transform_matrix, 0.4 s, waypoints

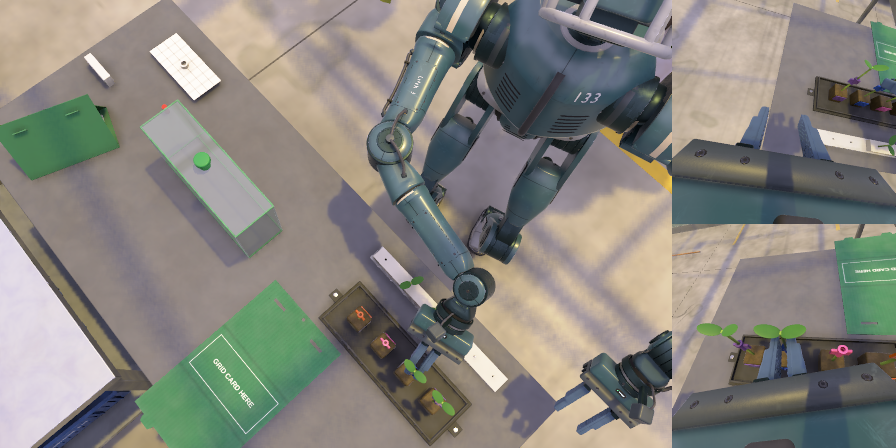R 671 55 121, 80 -3 -60, -2 -100 2, 9. L 594 329 167, 68 -20 -70, -28 -96 1, 42. Base. Camera 778 -52 1160, -25 -16 -95, -53 85 0
right matrix: 0.604 -0.024 0.797 0.671 0.001 -1.000 -0.031 0.055 0.797 0.020 -0.603 0.121; gripper: 0.009
left matrix: 0.676 -0.279 0.682 0.594 -0.190 -0.960 -0.204 0.329 0.712 0.008 -0.702 0.167; gripper: 0.042
base: 0.000 0.000 0.000

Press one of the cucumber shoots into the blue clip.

right matrix: 0.604 -0.024 0.796 0.671 0.001 -1.000 -0.031 0.055 0.797 0.020 -0.604 0.128; gripper: 0.014
